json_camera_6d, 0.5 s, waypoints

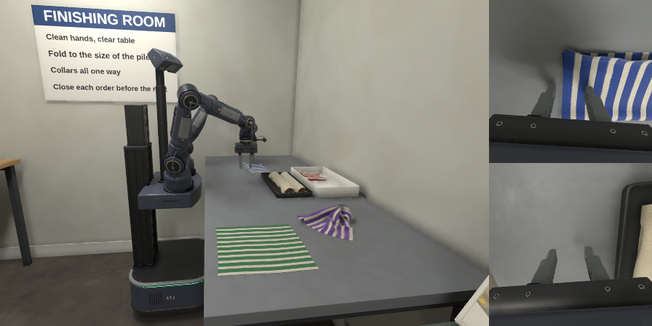R 5 16 1343, -2 97 22, 99 -2 15, 41. L 49 -12 1764, -1 98 19, 15 19 -97, 43. Base. Camera 401, 1 -97 -22
{"right": {"position": [0.005, 0.016, 1.343], "rotation": [-0.145, -0.224, 0.964, 0.989, -0.016, 0.145], "gripper": 0.041}, "left": {"position": [0.049, -0.012, 1.764], "rotation": [0.988, -0.018, 0.154, 0.155, 0.192, -0.969], "gripper": 0.043}, "base": [0.000, 0.000, 0.000]}

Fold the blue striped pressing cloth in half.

{"right": {"position": [0.005, 0.016, 1.343], "rotation": [-0.145, -0.224, 0.964, 0.989, -0.016, 0.145], "gripper": 0.041}, "left": {"position": [0.045, -0.005, 1.763], "rotation": [0.982, -0.024, 0.187, 0.188, 0.192, -0.963], "gripper": 0.040}, "base": [0.000, 0.000, 0.000]}
